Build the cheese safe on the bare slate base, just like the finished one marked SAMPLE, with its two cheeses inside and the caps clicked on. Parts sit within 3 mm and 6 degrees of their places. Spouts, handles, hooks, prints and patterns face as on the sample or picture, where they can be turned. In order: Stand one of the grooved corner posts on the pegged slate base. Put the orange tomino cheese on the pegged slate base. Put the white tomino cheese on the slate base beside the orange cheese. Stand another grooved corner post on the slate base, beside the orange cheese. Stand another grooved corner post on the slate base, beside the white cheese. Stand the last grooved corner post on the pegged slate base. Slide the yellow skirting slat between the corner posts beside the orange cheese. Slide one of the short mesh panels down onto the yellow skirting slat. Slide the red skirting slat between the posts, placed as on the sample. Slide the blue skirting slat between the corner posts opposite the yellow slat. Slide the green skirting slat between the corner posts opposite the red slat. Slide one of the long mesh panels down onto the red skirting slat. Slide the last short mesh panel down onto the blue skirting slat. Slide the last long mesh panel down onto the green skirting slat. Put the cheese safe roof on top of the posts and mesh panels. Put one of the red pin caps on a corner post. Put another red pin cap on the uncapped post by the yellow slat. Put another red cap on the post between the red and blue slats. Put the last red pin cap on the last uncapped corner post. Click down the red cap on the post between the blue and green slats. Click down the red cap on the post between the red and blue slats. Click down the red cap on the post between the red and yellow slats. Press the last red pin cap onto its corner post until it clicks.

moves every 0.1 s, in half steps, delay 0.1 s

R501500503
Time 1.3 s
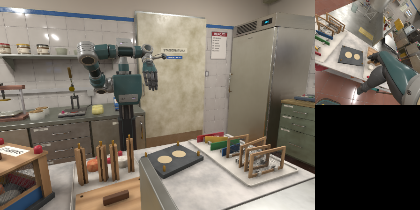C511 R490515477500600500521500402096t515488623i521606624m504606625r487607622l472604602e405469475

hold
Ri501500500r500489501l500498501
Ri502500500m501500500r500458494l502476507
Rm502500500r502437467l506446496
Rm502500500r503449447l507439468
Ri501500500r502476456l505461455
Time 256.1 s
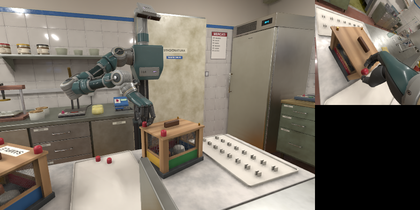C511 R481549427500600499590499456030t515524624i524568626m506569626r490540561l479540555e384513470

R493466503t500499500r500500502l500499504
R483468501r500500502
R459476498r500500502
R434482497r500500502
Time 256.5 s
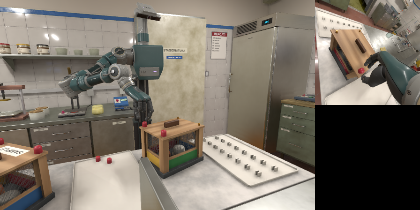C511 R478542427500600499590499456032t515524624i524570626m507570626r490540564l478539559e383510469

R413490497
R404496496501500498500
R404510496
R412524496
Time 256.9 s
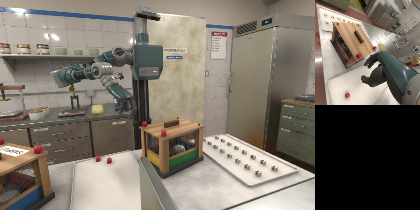C511 R459541426501600499590499456032t515524624i524570626m507571626r490540566l478539560e369499478

R425550497
R438574498
R453590500
R468596499
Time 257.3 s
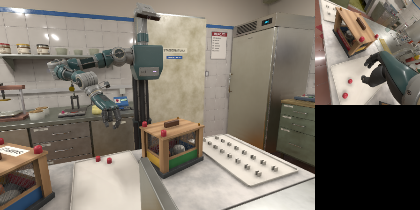C511 R443553424501600499590499456032t515524624i524570626m507571626r490540566l478539560e361488486

R480598502
R489596503
R495584504
R500568504
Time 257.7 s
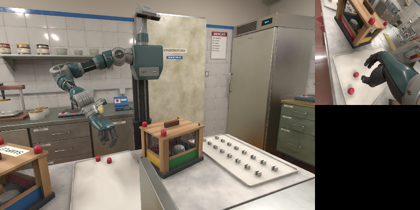C511 R439572424501600499590499456032t515524624i524570626m507571626r490540566l478539560e362495488

R501546503
R501528503
R501512503
R501502503502500501500
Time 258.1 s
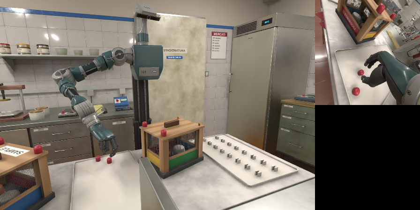C511 R439583424501600499590499455032t515524624i524570626m507571626r490540566l478539560e365502488

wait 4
R503498502
hold
hold
hold
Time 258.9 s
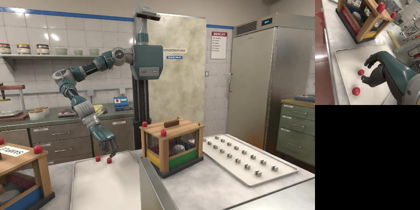C511 R439584424501600500590499455032t515524624i524570626m507571626r490540566l478539560e365503488

R503508502
R505518503
R505524503
R502524504
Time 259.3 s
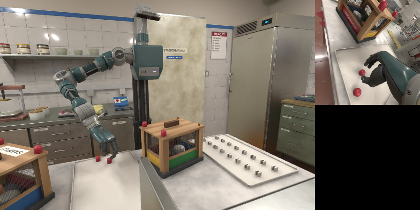C511 R439586424501600500590499456032t515524624i524570626m507571626r490540566l478539560e366504488

R502520504
R502514504
R501506503
hold
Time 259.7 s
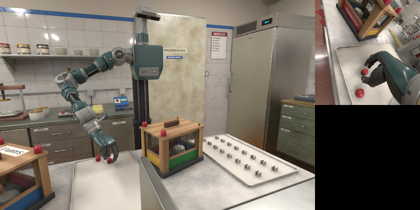C511 R439590424501600500590499456032t515524624i524570626m507571626r490540566l478539560e367507488

hold
Rt500502500i500497500m500496500
Rt500505500i500494500m500494500
Rm500494500
Rt500504500i500494500m500494499
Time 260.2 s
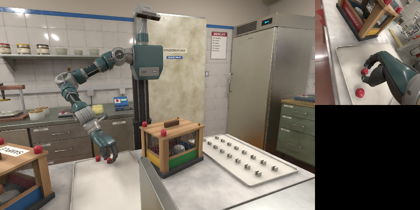C511 R439590424501600500590499455025t515526624i524566626m506566626r490540566l478539560e367507488

Rt500504500i500494500m500494499
Rt500504500i500494500m500494500
Rt500499500i500494500m500498500
Rt500503499i499498499
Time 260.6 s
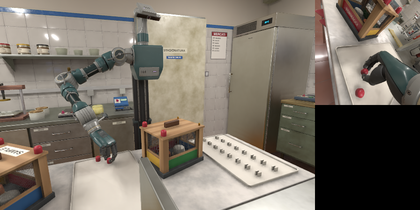C511 R439590424501600500590499455017t515529625i524560626m507561626r490540566l478539560e367507488

Rt501510497i499497498m500497498r500500498l501500498
Rt501515496i499496498m499496498r500500497
R502498504t501511497l501500497
R502486504r500500497l501500497
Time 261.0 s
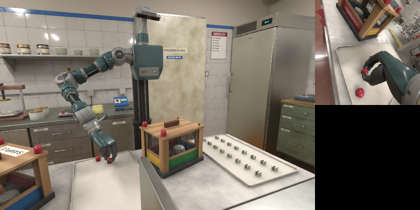C511 R439590424501600500590499455015t515531624i524560625m506560625r490540564l479539558e367507488

R502470504i499494498m500495498r500500497
R502458501t501510498r500500497l500500498
R502454501i499493498r500500497l500500498
R502460501l500500498
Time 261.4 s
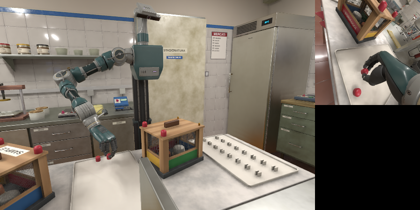C511 R439585424501600500590499455015t515530624i524560625m506560625r490540561l479539555e366504488

R502472504t501511497r500501497l500501498
R502486504t501512497m500494498l500501498
Ri498494498
Rr499501499l500501499
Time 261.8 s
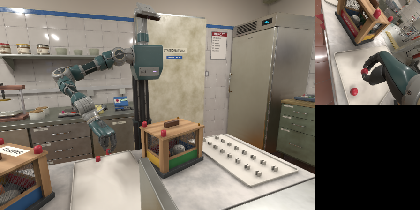C511 R439579424501600500590499456015t515530624i524560625m506560625r491541557l479540552e364500488

Rm500494497
Rt501513496i499493498r499501499l500501499
hold
R501490503r500502499l500501499
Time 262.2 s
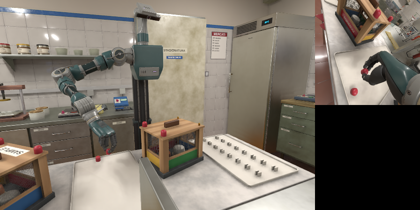C511 R439579424501600500590499456015t515530624i524560626m507560625r490542556l478541551e364500488

R503474502t502514496
R507454504
R510432506
R523418509
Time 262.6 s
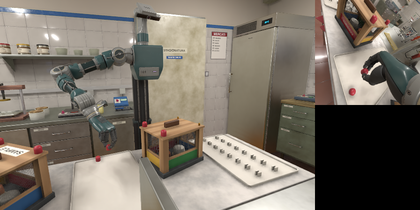C511 R440572424501600500590499455015t515531624i524560626m507560625r490543556l478542551e363497488

R539410517
R557414523
R570426528
R583440534
